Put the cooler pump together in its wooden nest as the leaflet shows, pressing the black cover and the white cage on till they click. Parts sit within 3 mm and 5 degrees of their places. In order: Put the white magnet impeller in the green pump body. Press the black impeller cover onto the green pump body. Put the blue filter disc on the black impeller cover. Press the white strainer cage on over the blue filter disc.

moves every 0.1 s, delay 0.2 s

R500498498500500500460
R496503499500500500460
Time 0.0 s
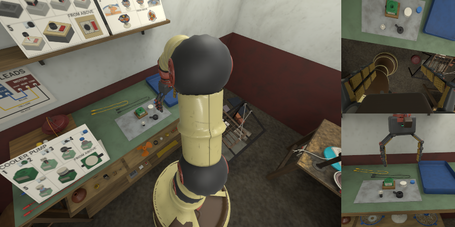C552 R496657388500600500562500578132e514536298

R490510500501500500460
R481521502
R472530504501500500460
R467536505500500500460
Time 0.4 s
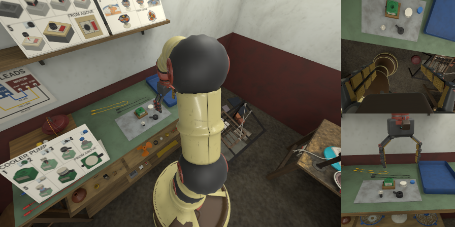C552 R492661389500600500562500578125e512538302

R465539505500500501460
R464540505501500501460
R464541504501500501460
R463540505501500501460
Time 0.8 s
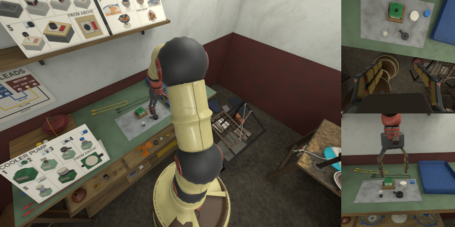C552 R476679391501600500563500578085e505544313

R463540506501500501465
R463540506
R463540505
R465538505
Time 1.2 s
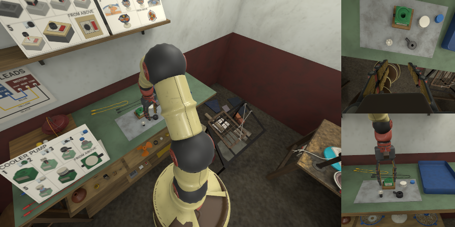C552 R463694394501600500563500578053e495553325

R468535504
R474528504
R480521503
R487513502
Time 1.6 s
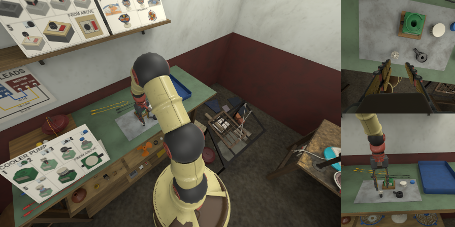C552 R451709395501600500563500578046e486563333

R493506500
R498501499
R499499499
hold
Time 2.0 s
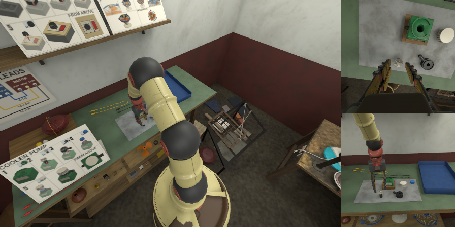C552 R447714396500600500563499578046e483566335

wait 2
R501498499
hold
R501497499
R501496498
hold
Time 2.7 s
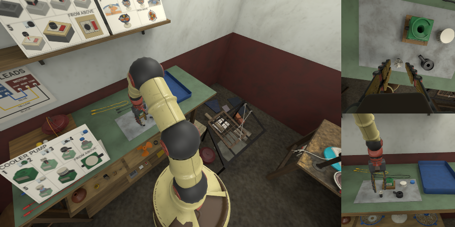C552 R447714396500600500563500578046e483566335

hold
hold
hold
hold
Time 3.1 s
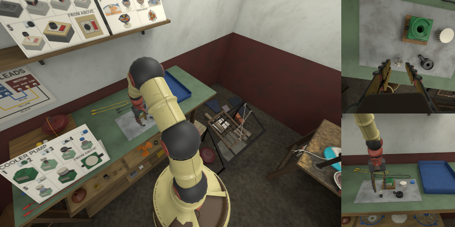C552 R447713396500600500563500578046e483566335

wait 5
R501502500
R501505500
R501508500
R500509500
R500507499
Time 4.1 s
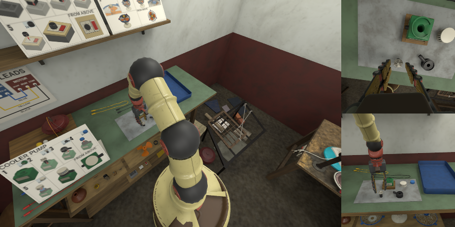C552 R447715397500600500563500578046e483567336

R500504498
hold
hold
R501498499500500500478
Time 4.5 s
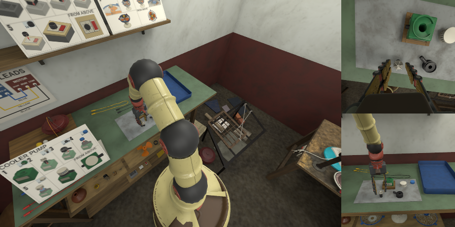C552 R447718396500600500563500578046e482569337

hold
hold
hold
hold
hold
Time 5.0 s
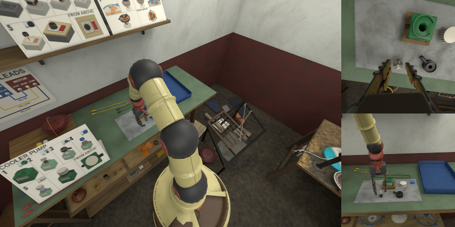C552 R447718397500600500563500578036e482569337

hold
hold
R500498499500500500493
hold
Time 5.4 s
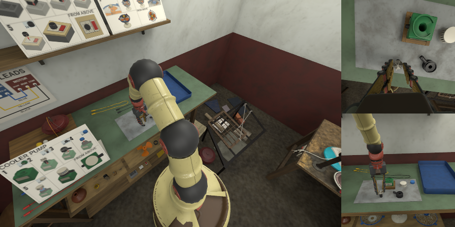C552 R447718397500600500563500578030e482569337

R500498499500500500504
hold
hold
hold
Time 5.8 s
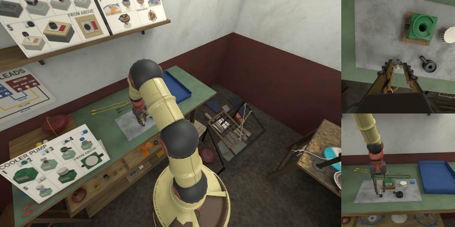C552 R447718397500600500563500578029e482569337

hold
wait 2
R500489500
R499479503
R496469513
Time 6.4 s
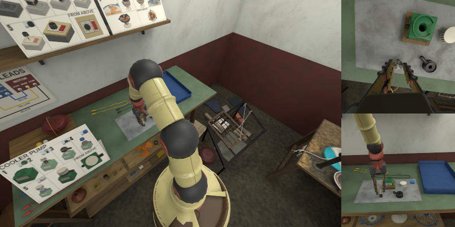C552 R447718397500600500563500578029e482568337

R492467523
R487471537
R485480544
R485490544
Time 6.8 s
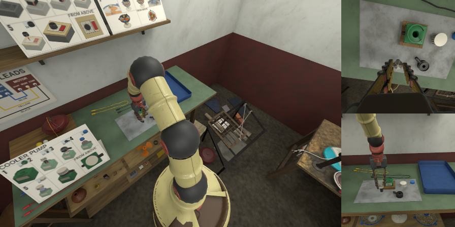C552 R444706404500600500563500578029e483566338

R487494540
R490496531
R493496523
R495497513
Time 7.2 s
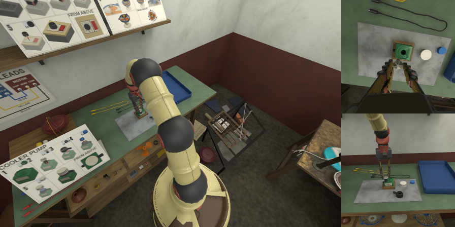C552 R438703422501600499563500578029e480574345

R498498506
R499498501
hold
hold
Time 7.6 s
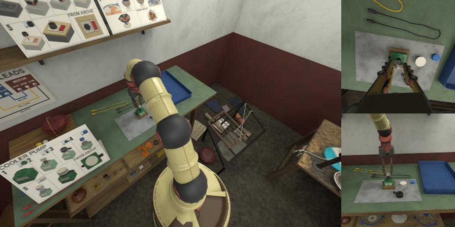C552 R437703426500600500563500578029e480576348

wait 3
R500499499
R501501498
R501503498
R501504498
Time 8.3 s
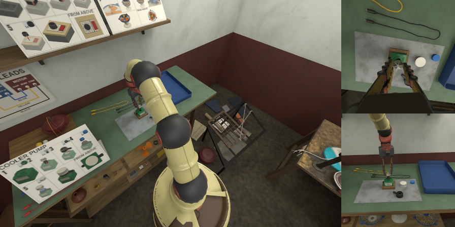C552 R437703426500600500563500578029e479577348

R500504499
R500503499
R500502499
R500502499
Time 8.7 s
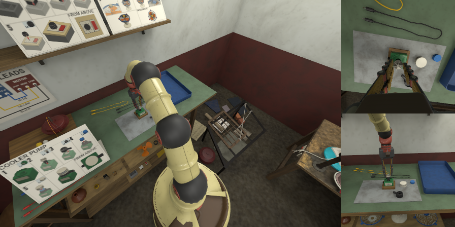C552 R437706426500600500563500578029e479578349

R500503498
R500504498
R500505498
R501505499
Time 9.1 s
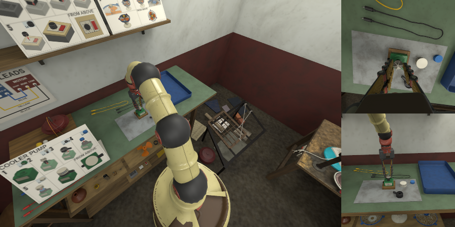C552 R437708426500600500563500578029e479579349

R501504499
R501504498
R500504498
R500504498
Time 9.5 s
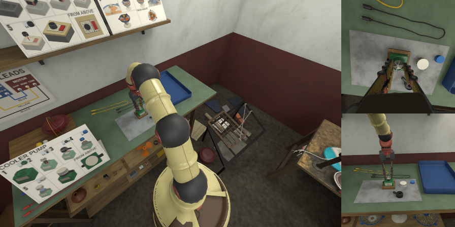C552 R437710426500600500563500578029e478580350

R500503499
R500503499
R500502499
R500502498
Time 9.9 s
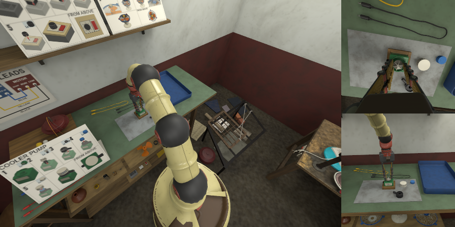C552 R437713426500600500563500578029e478582351

R501501498
hold
hold
R500500498500499500515
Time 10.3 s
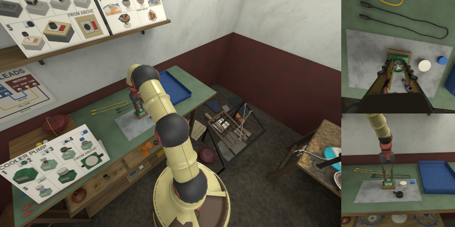C552 R437714427500600500563500578029e478582351

R500500498500499500511
R500499498500500500500
hold
hold
hold
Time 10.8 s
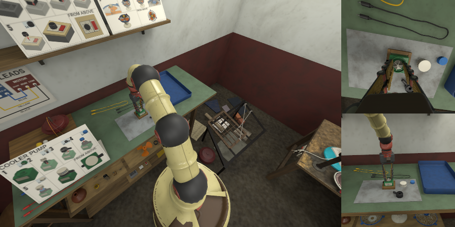C552 R437714427500600500563500578040e478582351

hold
hold
hold
hold
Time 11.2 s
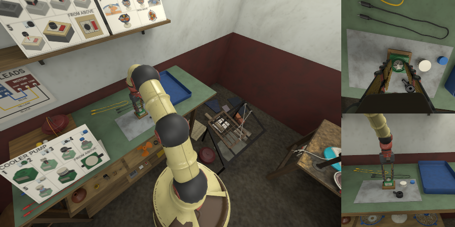C552 R437714427500600500563500578041e478582351

R509500496500495500500
R518500493500490500521
R531500488500485500500
R539500486501481499500
R545500484501479499500
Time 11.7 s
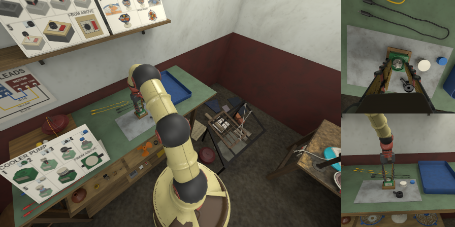C552 R443714424499600500553501585041e482579350

R546501483500478499500
R541501485500479499500
R536503487500479499500
R527506490500481499500
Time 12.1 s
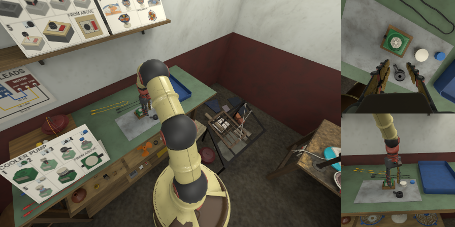C552 R458714419499600500529500596061e490573347

R519507493500484499500
R510505496500489499500
R505503497500493499500
R501500498500496500500
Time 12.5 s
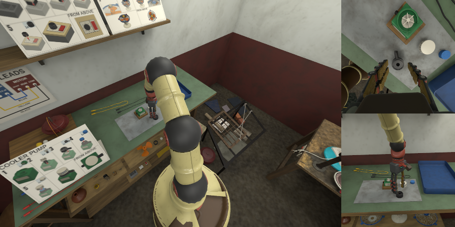C552 R469718416500600500503500600062e493572347

R500499498
hold
hold
R500502499
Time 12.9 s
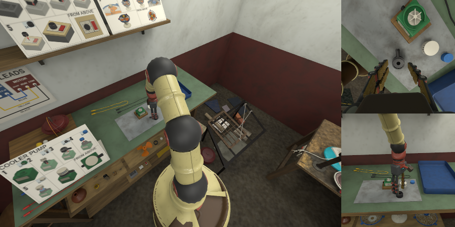C552 R469718416500600500499500600062e494573347

R500507499
R500513499
R500515499
R500511498
R500505499
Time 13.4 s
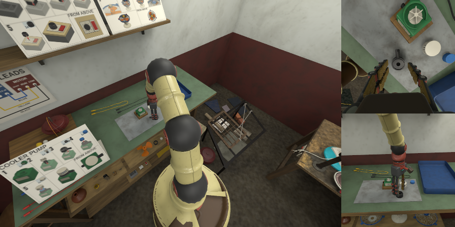C552 R469722416500600500499500600062e493576349

hold
hold
R500498499500500500477
hold
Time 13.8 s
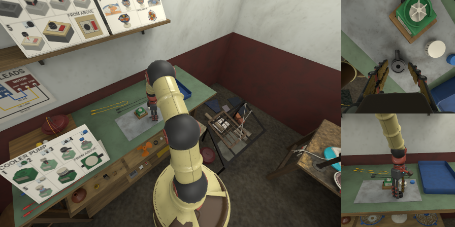C552 R469725416500600500499500600062e493577350

hold
hold
hold
hold
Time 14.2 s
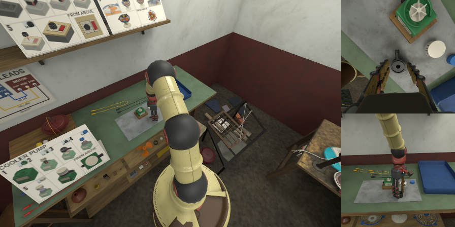C552 R469725416500600500499500600048e493577350

hold
hold
hold
R500498498501500500490
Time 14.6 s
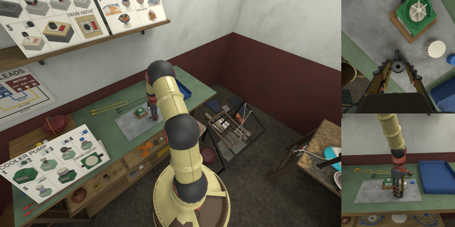C552 R469725416500600500499500600045e493577350

hold
hold
R501498499
hold
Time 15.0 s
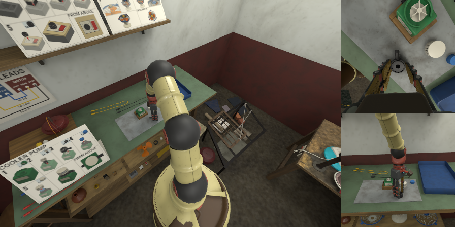C552 R469725416500600500499500600045e493577350

hold
hold
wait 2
R499492499500510500500
R498486499500522500500
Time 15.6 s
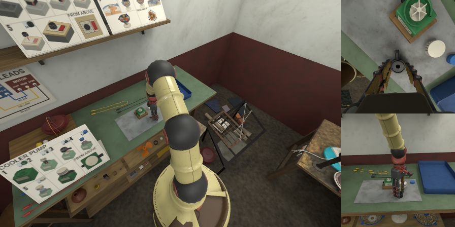C552 R469725416500600500499500600045e493577350

R496478500500534500500
R492475501499541500500
R486474504500545500500
R481476505500547500500
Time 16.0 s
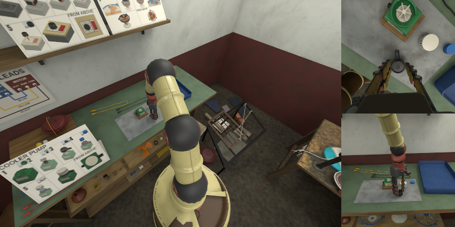C552 R467718417500600500540500591045e493573347

R476480507500547500500
R473484508500547501500
R472489508500546501500
R471492508500546501500
